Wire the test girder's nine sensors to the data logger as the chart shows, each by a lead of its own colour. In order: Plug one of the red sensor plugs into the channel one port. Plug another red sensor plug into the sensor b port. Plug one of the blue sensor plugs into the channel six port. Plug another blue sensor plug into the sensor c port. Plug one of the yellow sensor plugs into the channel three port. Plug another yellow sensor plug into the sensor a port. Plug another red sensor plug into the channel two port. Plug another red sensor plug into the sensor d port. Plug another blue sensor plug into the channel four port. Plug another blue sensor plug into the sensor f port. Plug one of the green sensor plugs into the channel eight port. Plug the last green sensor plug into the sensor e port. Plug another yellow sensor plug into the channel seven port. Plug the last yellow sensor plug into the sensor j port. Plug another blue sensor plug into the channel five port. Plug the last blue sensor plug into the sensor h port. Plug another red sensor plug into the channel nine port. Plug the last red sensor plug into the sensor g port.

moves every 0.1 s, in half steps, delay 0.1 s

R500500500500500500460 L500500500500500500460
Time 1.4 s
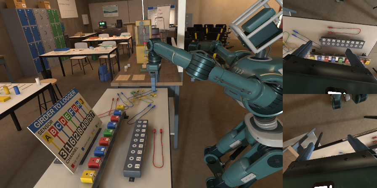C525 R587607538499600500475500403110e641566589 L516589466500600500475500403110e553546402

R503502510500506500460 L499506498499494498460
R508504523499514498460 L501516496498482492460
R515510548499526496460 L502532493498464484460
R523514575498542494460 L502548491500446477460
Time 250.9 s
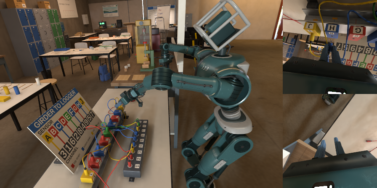C525 R548614591506600492427500432028e614579617 L453632494427562529463500407013e520561418

hold
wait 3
L496508501
L496516501
L498516500
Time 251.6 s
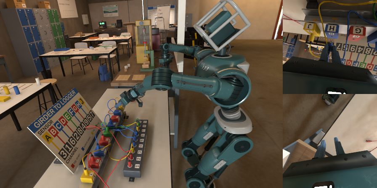C525 R548614591506600492427500432028e614579617 L453633494427562529463500407013e520562418

L500512500
L500512500
L500516500
L502522500502500500500
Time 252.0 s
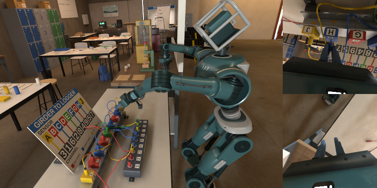C525 R548614591506600492427500432028e614579617 L453636494427562529463500407013e519564419

L502530498
L502534498
L502536498
L502530498
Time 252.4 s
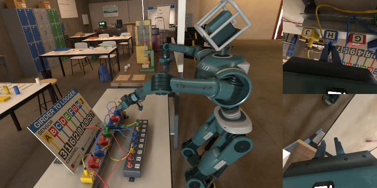C525 R548614591506600493427499432028e614579617 L453638494426560530463500407013e519567418

hold
hold
L500518500
L498508500
L498502500
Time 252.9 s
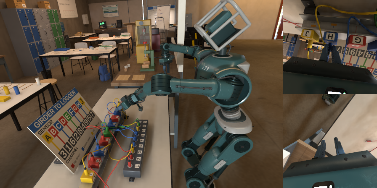C525 R548614591506600493427499432028e614579617 L453639494426560530463500407013e519568418

L498498500
L498496500
hold
hold
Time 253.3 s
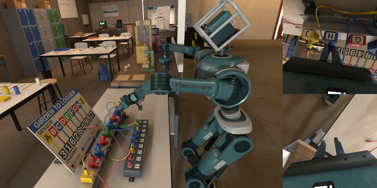C525 R548614591506600492427500432028e614579617 L453639494427562529463500407013e519566419

L500496500500500502516
hold
L500498500500500500500
hold
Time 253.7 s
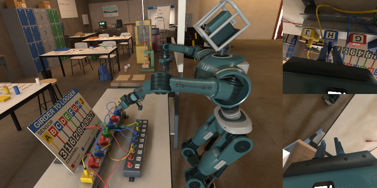C525 R548614591506600492427500432028e614579617 L453638494427561529463500407023e519566419

hold
hold
L508492497
L519478491
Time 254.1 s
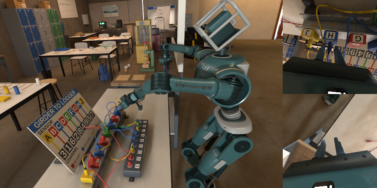C525 R548614591506600492427500432028e614579617 L453638494427562529463500407029e519566419

L530452486e513456478
L544422482e524432468
L547404473497498496500
L541400460495492493500
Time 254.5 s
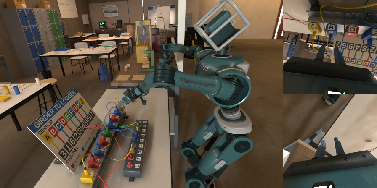C525 R548614591506600492427500432028e614579617 L461625490427562529463500407029e522557414

L542424438494484485500
L552462410493476475500
L560490395492470469500
L564500390494470469500e534496427
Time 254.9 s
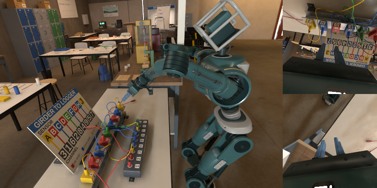C525 R548614591506600492427500432028e614579617 L471611475433573517476500403029e531542403

L566504390496470468500e536508420
R500500500 L565506388496470468500e542506426
L566506390498470468500e546514425
L564504392500468468500e545534419
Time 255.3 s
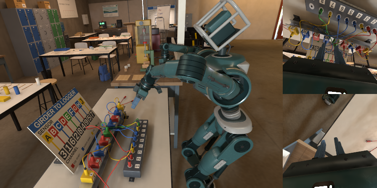C525 R548614591506600492427500432028e614579617 L486612451450586501498500400029e540542386

L564504390502468467500
L566506390504470467500e558548421
L566504392506470467500e562558425
L564504390506470467500e567564430
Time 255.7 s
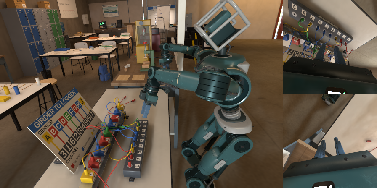C525 R548614591506600492427499432028e614579617 L500613427472596495521501402029e552550368

L564504390508470469500e572566440
L564504390510468470500e578568447
L562504395512470470500
L559504401512472472500
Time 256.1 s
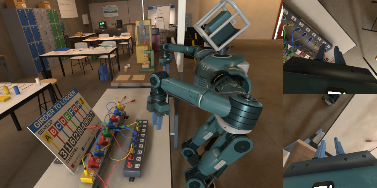C525 R548614591506600492427499432028e614579617 L514613404495600499543501410029e568565354

L546504423509478479500
L526502456504488487500
L511500480501494494500
hold
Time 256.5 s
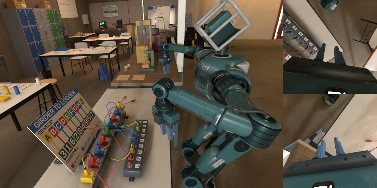C525 R548614591506600492427500432028e614579617 L522614390508600506554501416029e579578349

hold
hold
B504500500
B516500500
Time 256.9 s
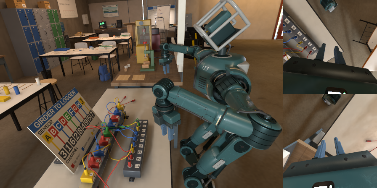C525 R548614591506600492427500432028e614579617 L522614390508599506555500416029e580578349

B532500500
R494502501500500498500 B546500500
B551500500
B549500501
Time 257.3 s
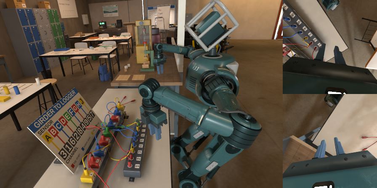C525 R532614593507599492427500432028e602579618 L507614392508599506555500416029e567578351

B539500501
B524500500
B508500500
hold
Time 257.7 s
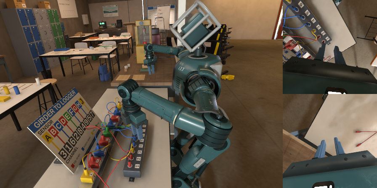C525 R517614595507599492427500432028e584579620 L492614393509599505555500416029e550578353

hold
hold
hold
hold
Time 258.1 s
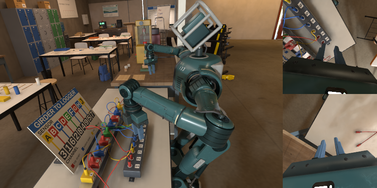C525 R518614595507599492427500432028e584579620 L493614393509599506555500416029e551578353

R490504497497488496500
R473512494493474493500
R452522488490456487500
R436528486487440482500
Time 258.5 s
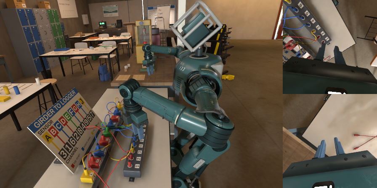C525 R514616594512599490437500422028e580579620 L493614393508599506555500416029e550578353

R425530486489432475500
R423532484491430475500e372500467
R423534482493428475500e373484453
R423532482497426474500e373468438
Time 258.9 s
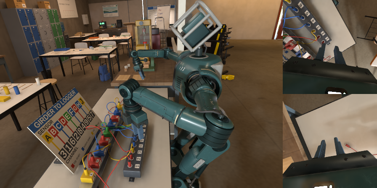C525 R497623590534594494484499401028e554579616 L493614393508599505555500416029e550578353

R421530482502426473500e376460422
R419532485507428475500e385458407
R418530487511428476500e395472395
R416528487513426478500e409496391
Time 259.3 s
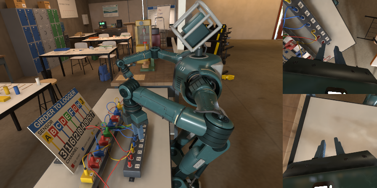C525 R480630587550584520539499408028e527572600 L493614393508599505555500416029e550578353

R415530485517426479500e423520393
R417534485520426483500e438528401
R419544487520428485500e454538411
R426556490521434489500e468548426 Le500500500
